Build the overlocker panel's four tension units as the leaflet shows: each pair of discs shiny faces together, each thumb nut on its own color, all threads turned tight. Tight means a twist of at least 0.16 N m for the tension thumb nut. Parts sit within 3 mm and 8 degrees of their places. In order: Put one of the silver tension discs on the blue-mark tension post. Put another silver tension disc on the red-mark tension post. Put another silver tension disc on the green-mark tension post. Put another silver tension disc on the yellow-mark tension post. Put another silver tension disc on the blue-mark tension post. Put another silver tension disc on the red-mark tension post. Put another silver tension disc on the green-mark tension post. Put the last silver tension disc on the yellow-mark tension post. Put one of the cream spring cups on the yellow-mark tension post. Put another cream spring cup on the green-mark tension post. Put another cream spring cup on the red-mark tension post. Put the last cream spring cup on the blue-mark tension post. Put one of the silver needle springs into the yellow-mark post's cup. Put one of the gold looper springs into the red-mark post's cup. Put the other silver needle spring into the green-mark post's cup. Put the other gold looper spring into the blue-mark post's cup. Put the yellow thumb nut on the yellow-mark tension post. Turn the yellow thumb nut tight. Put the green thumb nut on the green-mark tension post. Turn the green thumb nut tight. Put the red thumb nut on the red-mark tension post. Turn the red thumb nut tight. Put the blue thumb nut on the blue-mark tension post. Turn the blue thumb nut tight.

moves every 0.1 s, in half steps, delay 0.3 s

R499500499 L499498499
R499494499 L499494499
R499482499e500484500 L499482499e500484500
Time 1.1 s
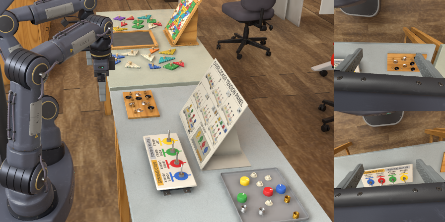C529 R448668589500600500488500599110e408617522 L427669665500600500488500599110e359620626

R499466499e500466500 L500466497e500466500
R500454497e500454500 L500452497e500454500
R500442497e500454500 L497444497e500454500
R499446499e500456500 L497446497e500456500
R497454497e500456500 L499454499e500456500
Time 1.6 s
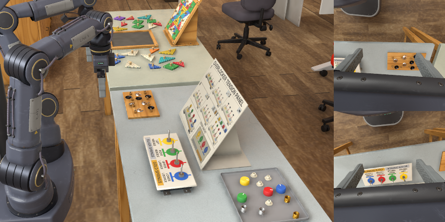C529 R448661589500600500488500599110e408612522 L427661665500600500488500599110e360614626

R497458497e500456500 L499456499e500456500
R500456497e500456500 L499456499e500456500
R499454499e500456500 L499454499e500456500
R499456499e500456500 L499454499e500456500
R497464497e499458499 L499462499e499458499
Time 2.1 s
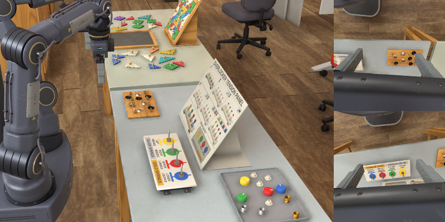C529 R448650589500600500488500599110e408600522 L426650665500600500488500599110e360603626

R500472497e500460497 L499472499e499460499
L498488496
hold
hold
hold
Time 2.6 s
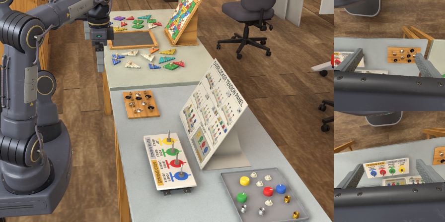C529 R448642589500600500488500599110e409590522 L427642665500600500488500599110e359593626

L499498499
B502500500
B509499500
B522497500
B536495500
R508502497 B549493500
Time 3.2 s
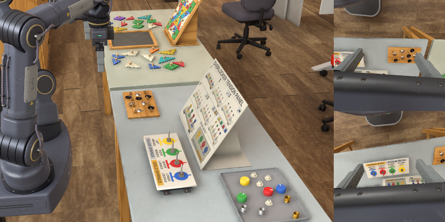C529 R449642589500600500488500599110e410591522 L427642665500600500488500599110e361594626

B558492500
B563491500
B565491500
B562491500
B556493500
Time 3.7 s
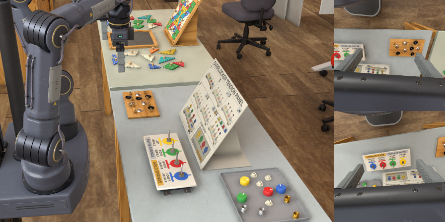C529 R474642589500600500488500599110e435591522 L453642664500600500488500599110e386594625

B549494500
B537495500
B525496500
hold
hold
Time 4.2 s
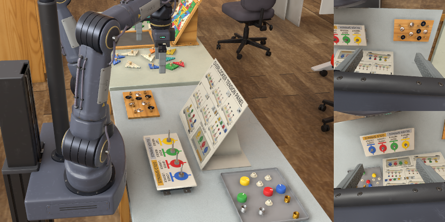C529 R502642588500600500488500599110e462591521 L481643664500600500488500599110e413594624

hold
hold
hold
hold
hold
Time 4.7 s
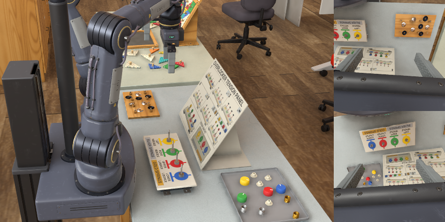C529 R503642588500600500488500599110e465591521 L482642663500600500488500599110e415594624

hold
R499498475 L496522504500500500460
R504498446 L495550509500498500460
R509498415 L491580516500498500460
R510498396 L489596520501496499460
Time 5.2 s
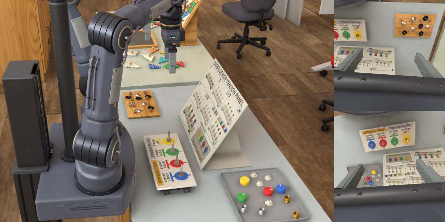C529 R504642587500600500488500599110e465591520 L483644664500600500488500599110e416594624

R511496387 L487608526500496500460
R511496387 L488608527500496500464
R512496385 L487608529
R510498388 L487604529501498499500
R510496385 L485608530501496499500
